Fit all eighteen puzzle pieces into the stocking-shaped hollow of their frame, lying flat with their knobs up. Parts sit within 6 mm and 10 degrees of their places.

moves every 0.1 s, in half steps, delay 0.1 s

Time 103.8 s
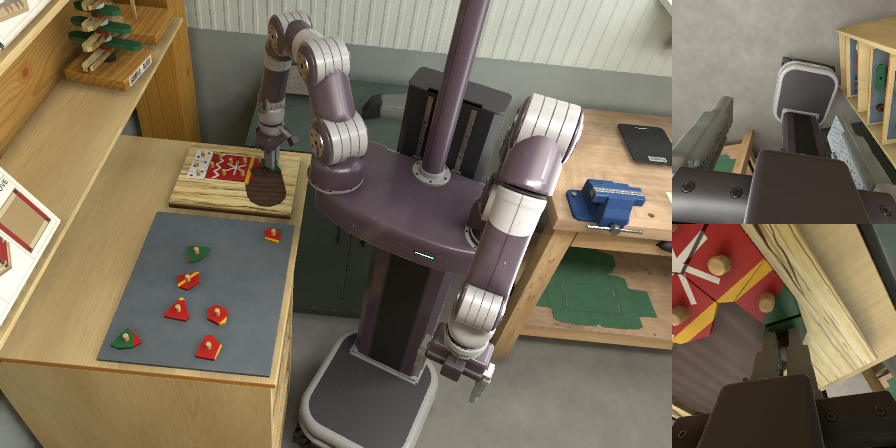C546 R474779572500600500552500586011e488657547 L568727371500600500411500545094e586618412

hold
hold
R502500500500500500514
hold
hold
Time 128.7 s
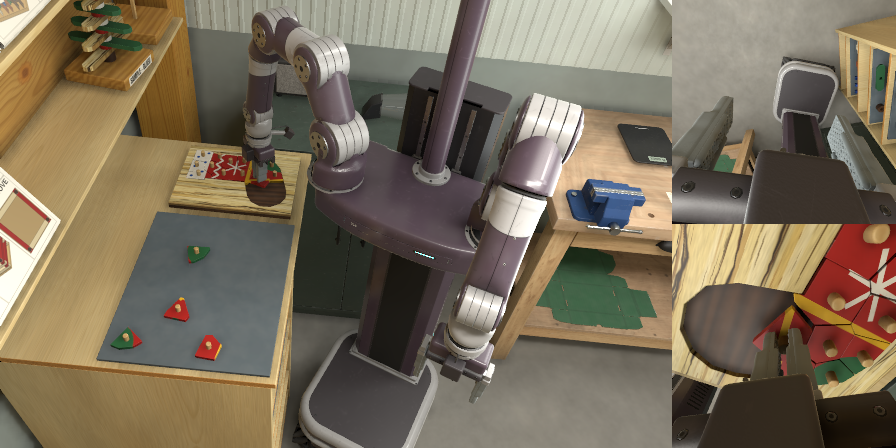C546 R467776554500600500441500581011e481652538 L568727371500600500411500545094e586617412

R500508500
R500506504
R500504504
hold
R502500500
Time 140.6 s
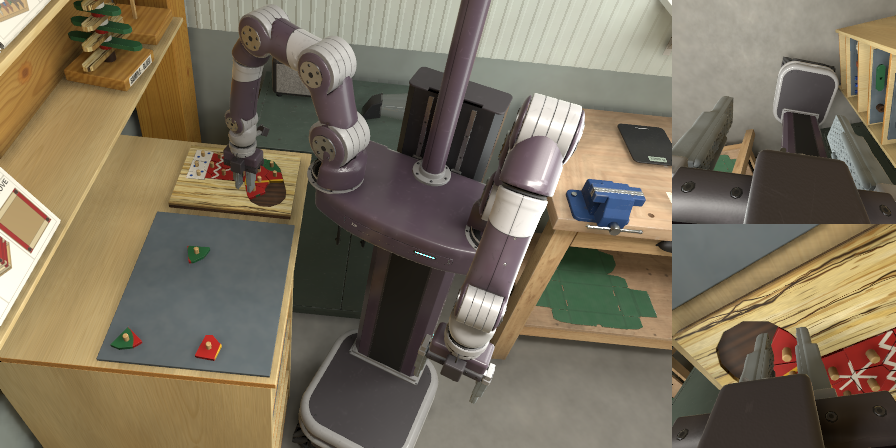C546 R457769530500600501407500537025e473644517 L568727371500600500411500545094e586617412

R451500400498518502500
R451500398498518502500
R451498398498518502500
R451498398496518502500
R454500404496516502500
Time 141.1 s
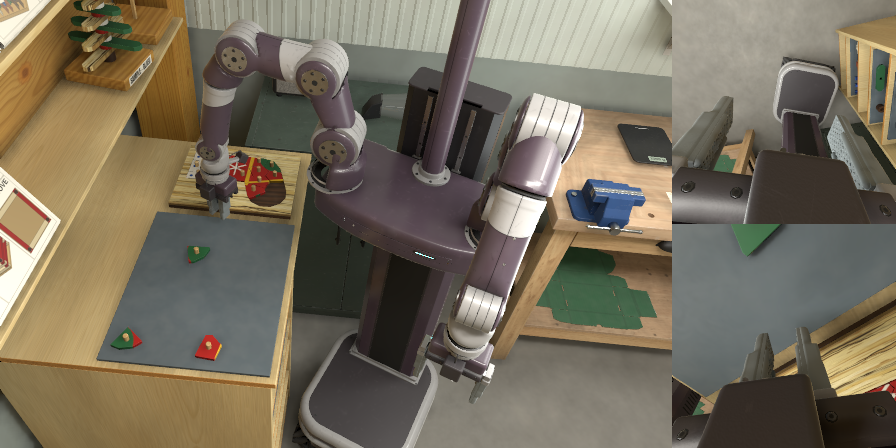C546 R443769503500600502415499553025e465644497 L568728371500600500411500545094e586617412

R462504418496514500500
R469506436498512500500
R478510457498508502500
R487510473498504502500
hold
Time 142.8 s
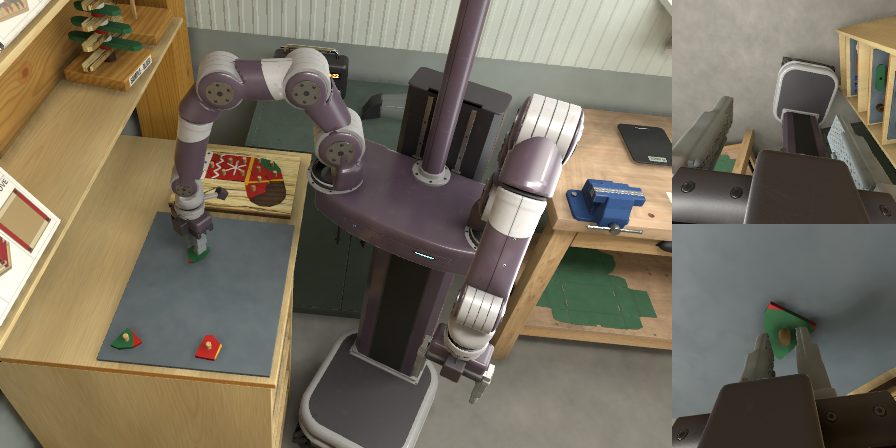C546 R434778485500600501421500562025e457654487 L567728371500600500411500545094e586617412

hold
hold
hold
R502498502498500500475
hold
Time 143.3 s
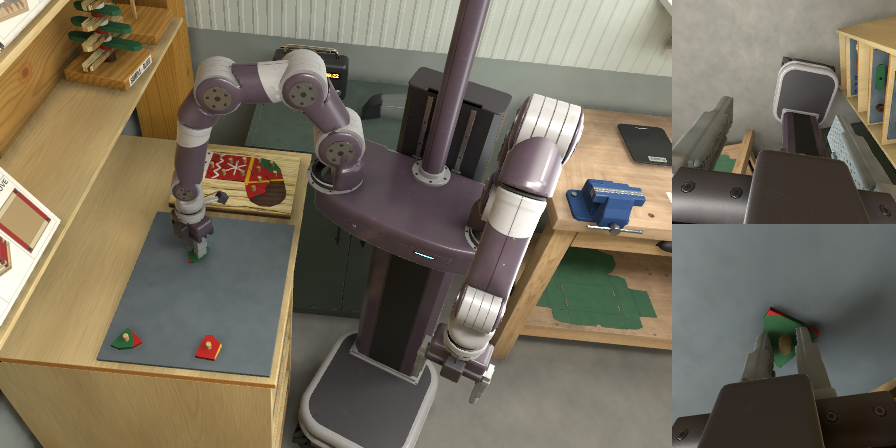C546 R434780484500600500421500562024e457655487 L568728371500600500411500545094e586617412

hold
hold
hold
hold
R504476502
R508456504500504500500
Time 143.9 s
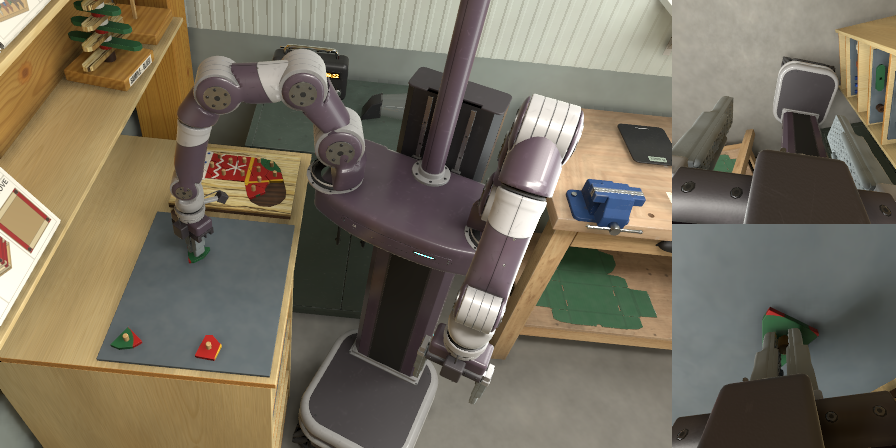C546 R434778485500600500421500562011e458653487 L567728371500600500411500545094e586617412

R519450519500514500500
R530454537500524500500
R549470564500540500500
R564488585500556498500
R570498593500562498500
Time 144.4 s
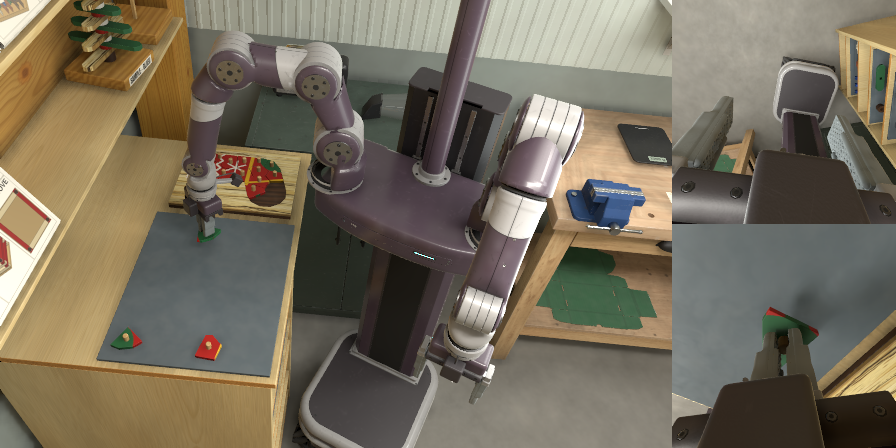C546 R444768498499600499444500583011e465644497 L568728371500600500411500545094e586617412

R570500593502562498500
R570500593502564498500
R572500593502564498500
R574498596502564498500
R570498591502560500500
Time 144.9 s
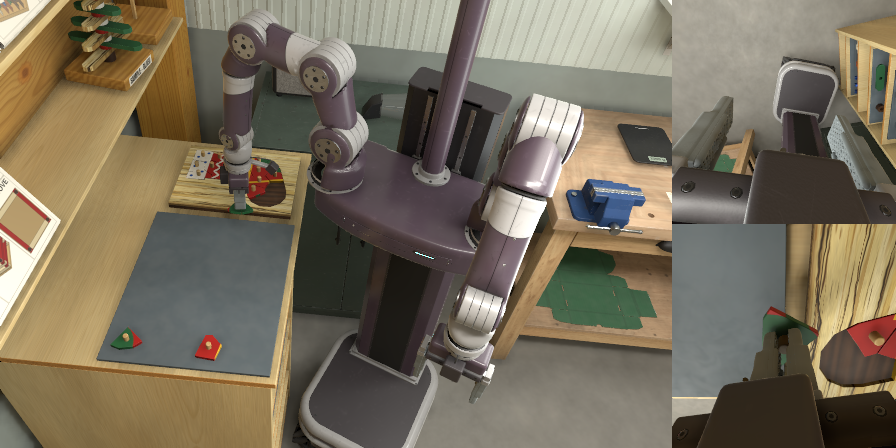C546 R462769523500600499499501600011e475642516 L568728371500600500411500545094e586617412

R555506573502548500500
R542514554502536498500
R526528533500522498500e515530527 Le500498500
R513536517500512500500e509538512 Le500496500
R506524506e500526506
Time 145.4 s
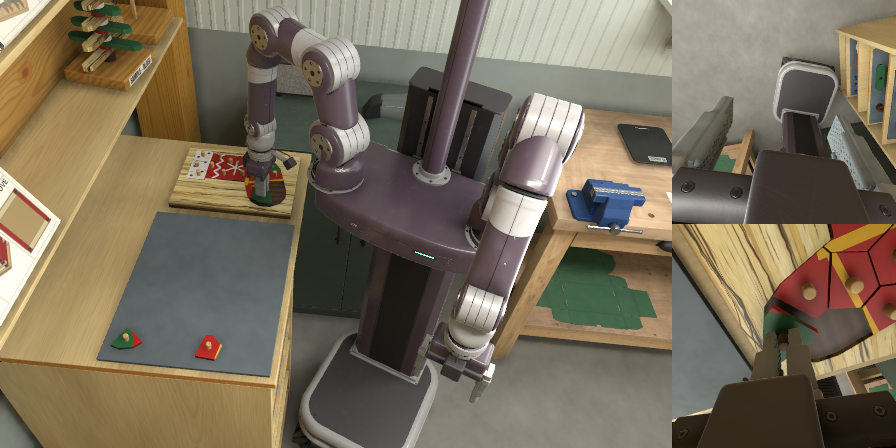C546 R471774535500600499529501596011e481648526 L568727371500600500411500545094e586617411

R502508502e498508504
Re498502500
R502498500
hold
R500500498500494500500
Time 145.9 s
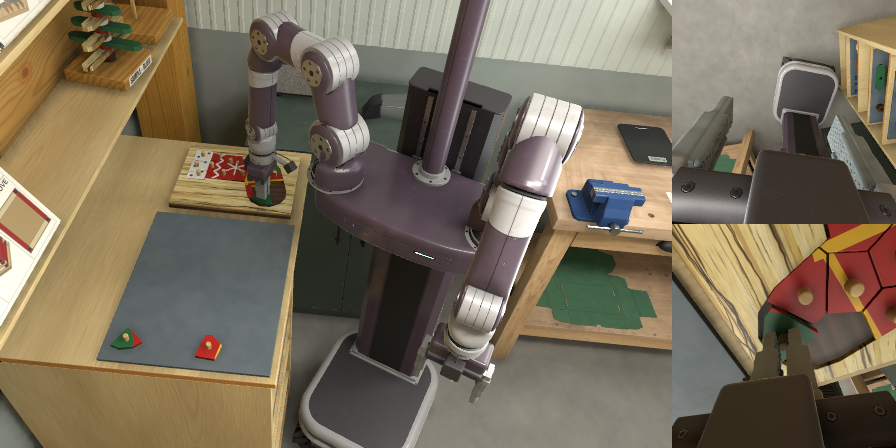C546 R471775536500600500529500596011e481649527 L568727371500600500411500545094e586617411

R496502498500490500500
R498502500
R500502500500498500500
R500504500
R500508500e502510496 Le500498500
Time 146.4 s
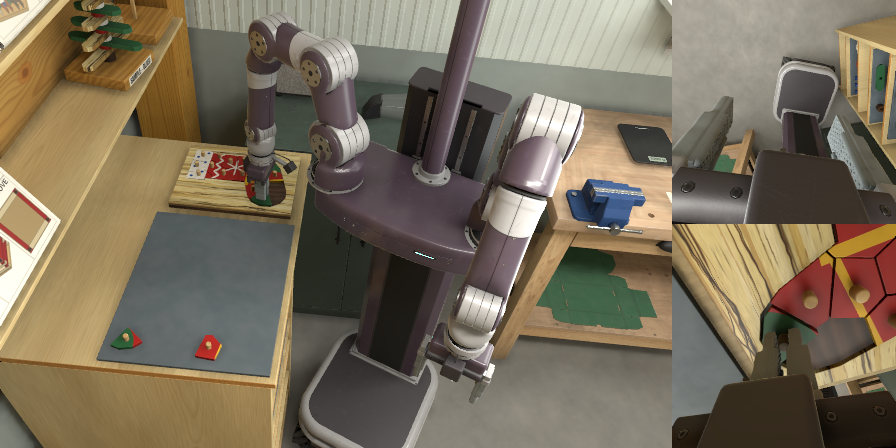C546 R471777536500600500524500597011e480650527 L568727371500600500411500545094e586617411

R498508498e502512494
R496506494e500508492 Le500500500
R502498500e500500502 Le498500500
hold
hold
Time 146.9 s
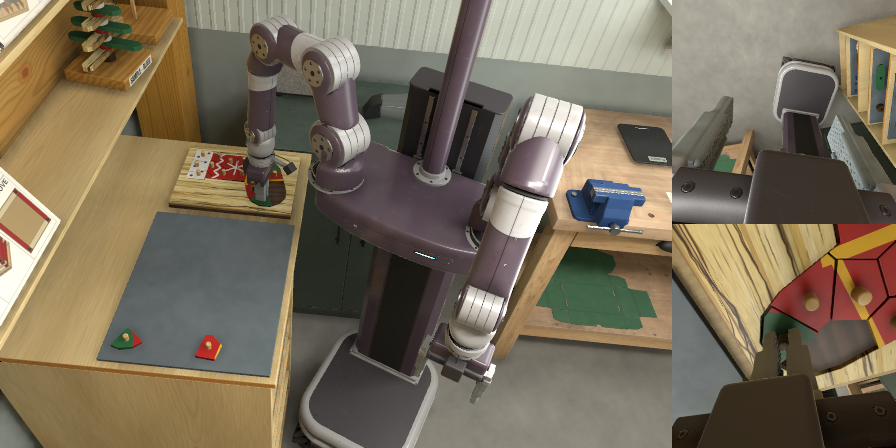C546 R470777536500600500525500597011e481650526 L568728371500600500411500545094e586617411

hold
hold
hold
R502496500
R502492500
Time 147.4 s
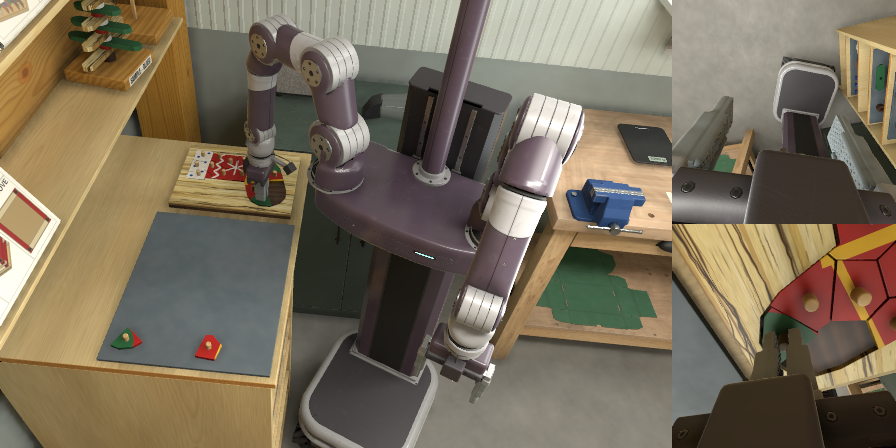C546 R470777536500600500524500597011e481650526 L568727371500600500411500545094e586617411

R502490498
R504494498
R504498498
R504500498
R502502500
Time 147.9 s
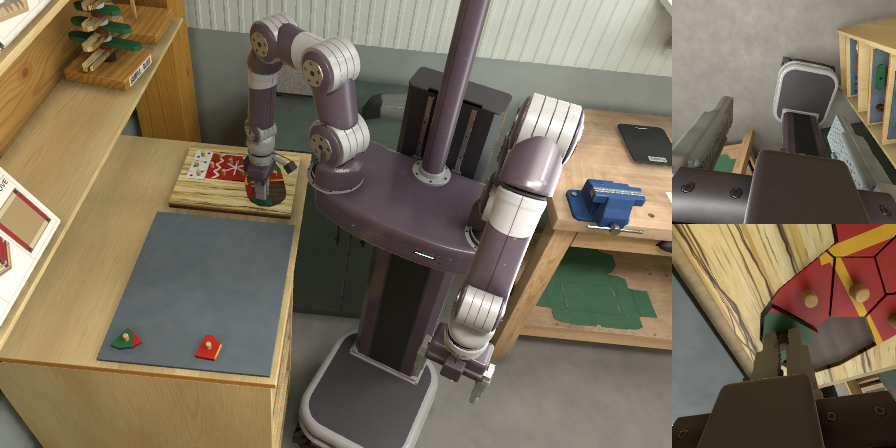C546 R471776535500600500524500597011e481649526 L568727371500600500411500545094e586617411

R502506500
R500508498
R496508496
R502498500
hold
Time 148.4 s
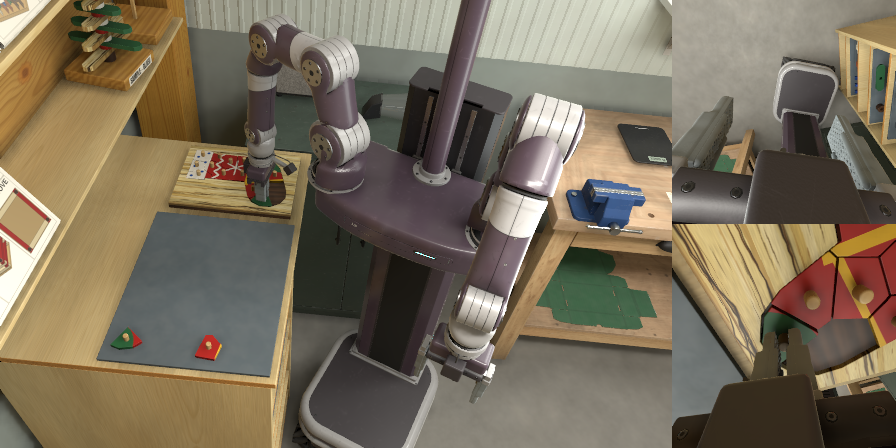C546 R471777535500600500524500597011e481650526 L568728371500600500411500545094e586617411

hold
hold
hold
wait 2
R500496500
R500490498
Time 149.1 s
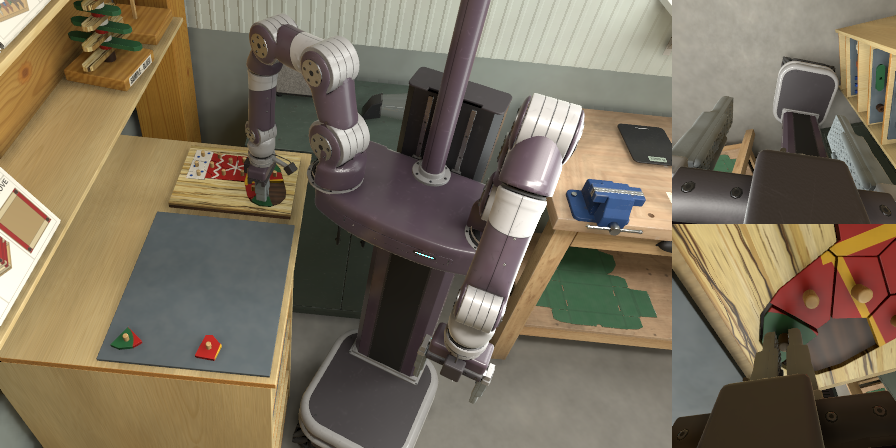C546 R471777535500600500524500597011e481650526 L568727371500600500411500545094e586617411

R502490500492500498500e500492508
R500492502482500493500e497500522
R498496502480500495500e499506520
R498502500
R500504500
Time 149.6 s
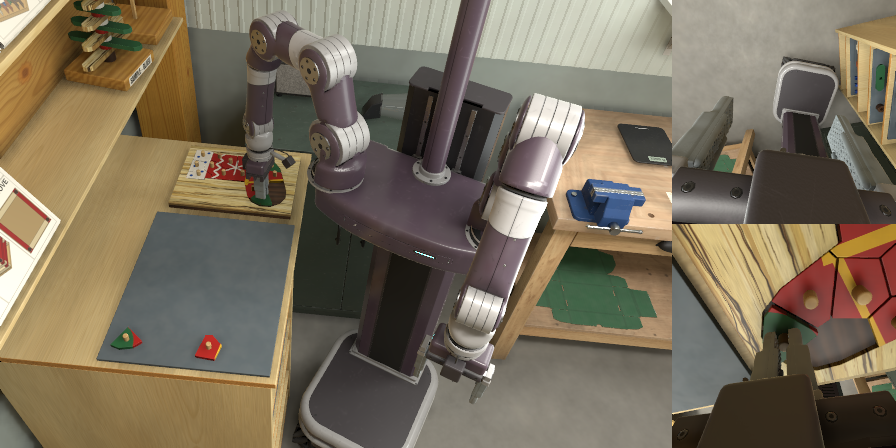C546 R471776536503599489525510596011e481650530 L568728371500600500411500545094e586617411

hold
R502500500
R502498504
R504500506504500500500
R502502502508500502500
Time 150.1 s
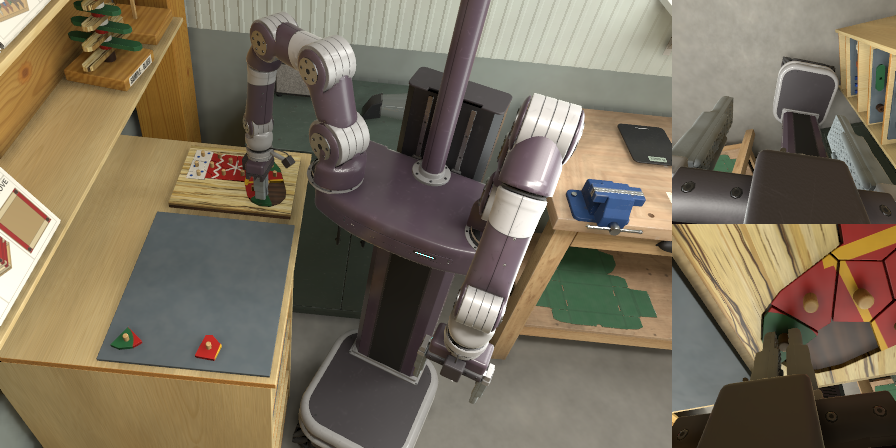C546 R471776536503599489525509596011e481651530 L568728371500600500411500545094e586617411

R502504498512500503500
R504506498514500505500
R500506494512500505500
R496506492
R494506492
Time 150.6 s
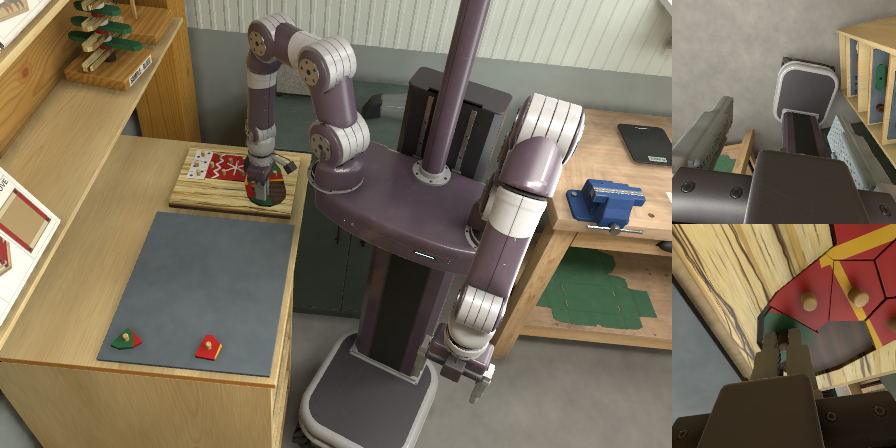C546 R470777536500600500524500597011e478650529 L568728371500600500411500545094e586617411

R502500502
R502500504500500500500
hold
hold
R502500500
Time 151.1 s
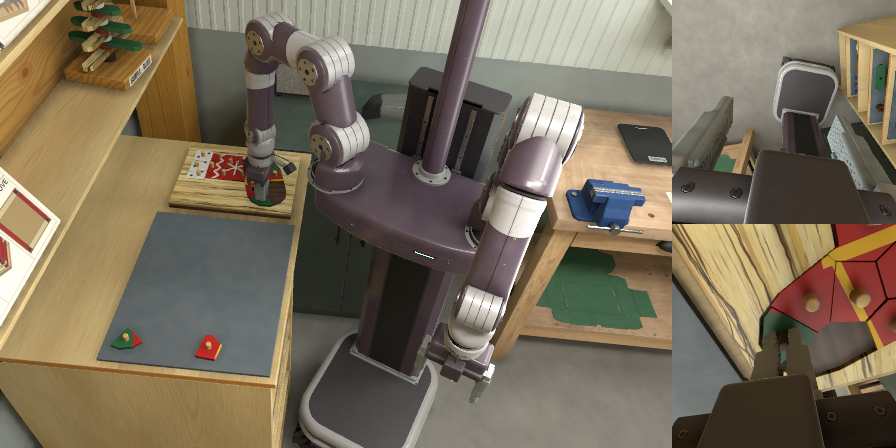C546 R470777536500600500524500597011e479650528 L568728371500600500411500545094e586617411

hold
R502498500
R502492500
R502490498
Re502498496
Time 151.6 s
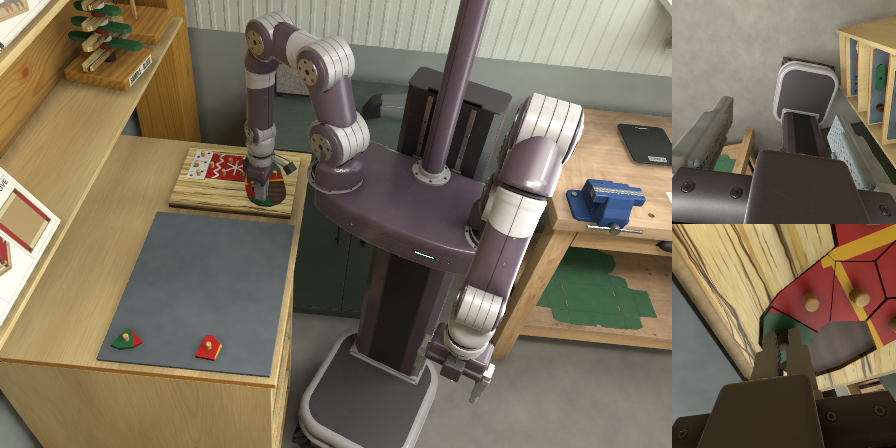C546 R470776536499600500525500597011e479649528 L568727371500600500411500545094e586617411

R504500496
R504506498e504508494 Le500498502
R500508500e504512494 Le500496500
R498508498e500510494
R502498500
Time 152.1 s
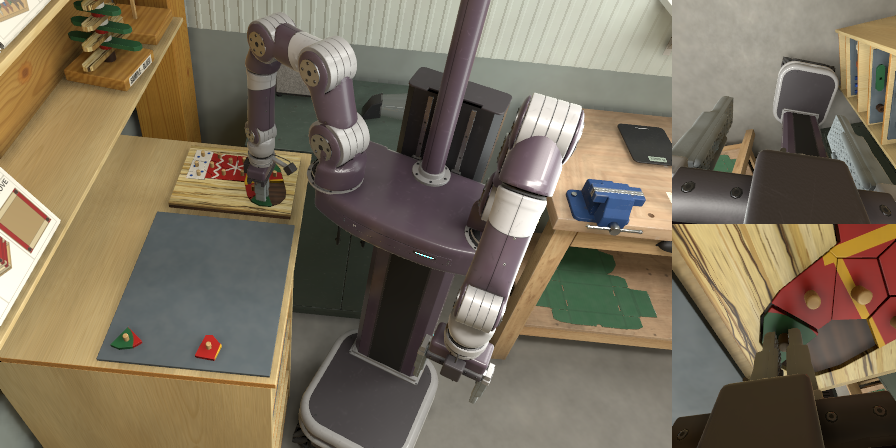C546 R471777535500600500525500597011e480650527 L568727371500600500411500545094e586617411

R502498500
hold
hold
hold
hold
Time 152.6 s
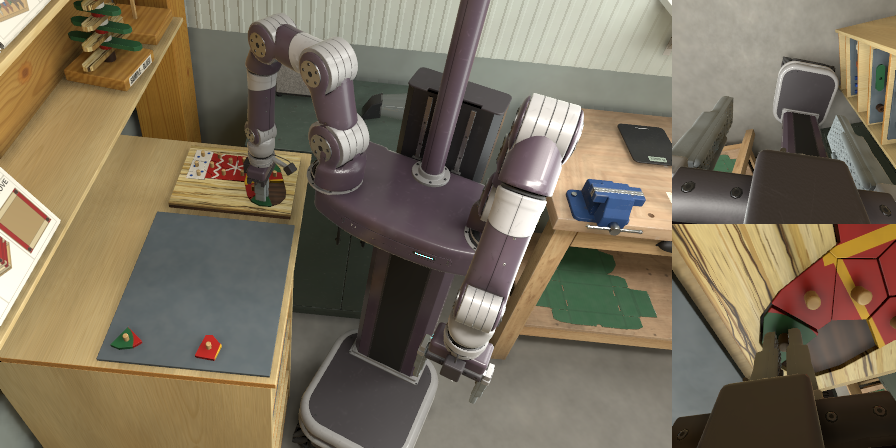C546 R471777535500600500524500597011e480650527 L568727371500600500411500545094e586617412

hold
R498502498
R494504496
R494506496
R496508498
R498500500
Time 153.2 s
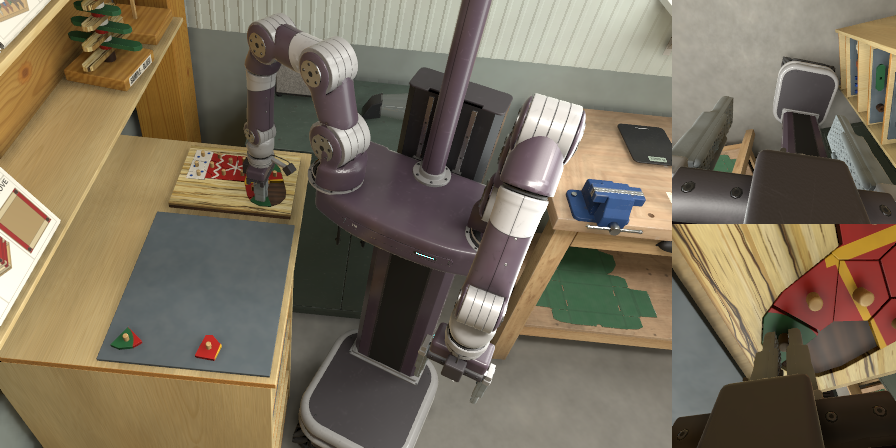C546 R470777535500600500525500597011e479650527 L568728371500600500411500545094e586617412

hold
hold
R500500498
hold
hold
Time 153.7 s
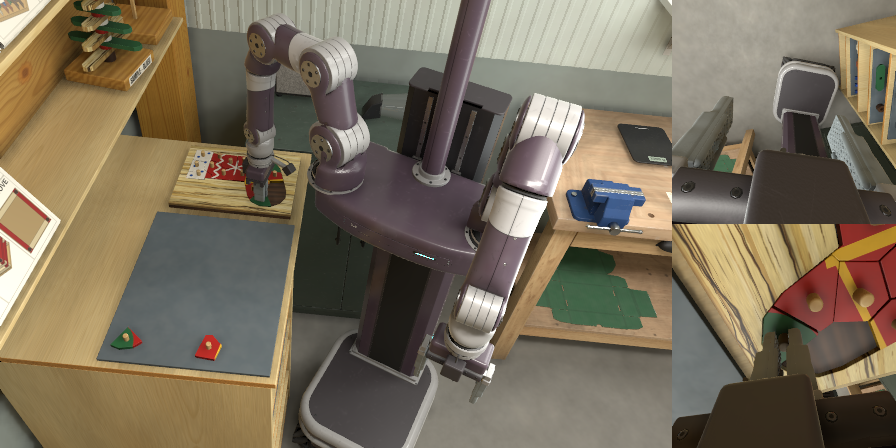C546 R470777535499600500525500597011e480650527 L568727371500600500411500545094e586617412

R498500498500500500514
hold
hold
hold
R502492498
